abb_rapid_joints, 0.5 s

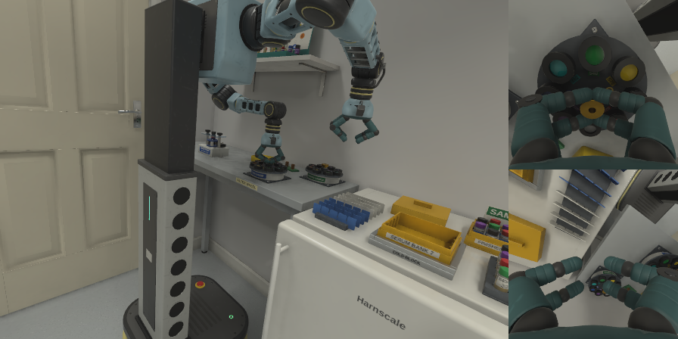R joints 92 124 -108 136 80 -69 -108, 270 -421 1049, 15 9 -98, -50 86 0, 24, tips 18 -20 109, 19 20 109, -19 20 109, -19 -20 109. L joints 44 0 -92 90 44 -88 47, 280 -97 898, 1 0 -100, -72 69 -1, 0, tips 19 5 107, 19 -8 107, -19 -6 108, -19 6 107. Torso joints 855. Base. Camera -475 -759 1130, 69 68 -25, 71 -69 11
T_ROB_R: MoveAbsJ [91.9,124.1,-108.4,135.8,80.0,-69.4,-108.0], vmax, fine, tool0;
T_ROB_R: g_MoveTo 23.9;
T_ROB_R: Set_thumb [18.4,-20.0,108.8];
T_ROB_R: Set_index [18.6,20.1,108.9];
T_ROB_R: Set_middle [-18.6,20.1,108.8];
T_ROB_R: Set_ring [-18.6,-20.2,108.9];
T_ROB_L: MoveAbsJ [44.4,0.1,-91.7,89.6,43.9,-88.3,47.0], vmax, fine, tool0;
T_ROB_L: g_MoveTo 0.0;
T_ROB_L: Set_thumb [18.6,5.2,107.3];
T_ROB_L: Set_index [18.6,-7.8,106.7];
T_ROB_L: Set_middle [-18.6,-6.1,107.7];
T_ROB_L: Set_ring [-18.6,5.7,107.3];
Set_torso [855.2];
Set_base [0.0,0.0,0.0];

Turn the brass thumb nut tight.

T_ROB_R: MoveAbsJ [91.9,124.4,-108.5,135.9,79.9,-69.3,-108.1], vmax, fine, tool0;
T_ROB_R: Set_thumb [18.4,-19.6,108.7];
T_ROB_R: Set_index [18.6,19.4,108.8];
T_ROB_R: Set_middle [-18.6,19.6,108.9];
T_ROB_R: Set_ring [-18.6,-20.4,109.1];
T_ROB_L: MoveAbsJ [50.1,-0.2,-96.8,90.0,49.4,-84.7,19.7], vmax, fine, tool0;
T_ROB_L: Set_thumb [18.6,-0.9,103.1];
T_ROB_L: Set_index [18.6,-0.2,100.7];
T_ROB_L: Set_middle [-18.6,4.1,99.6];
T_ROB_L: Set_ring [-18.6,-3.3,100.1];
Set_base [-0.2,0.1,0.0];
